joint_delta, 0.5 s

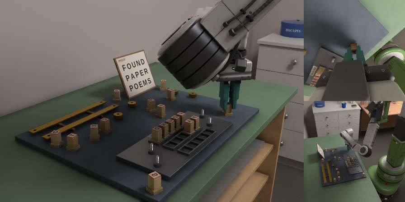R joints -52 51 114 126 -45 -97 -29, 543 -136 47, 0 0 -100, -78 -62 0, 16. Torso joints 503. Base. Camera 335 718 385, 43 -83 -36, -89 -46 0

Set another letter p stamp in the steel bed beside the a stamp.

R494532465544453473519484 B500500500
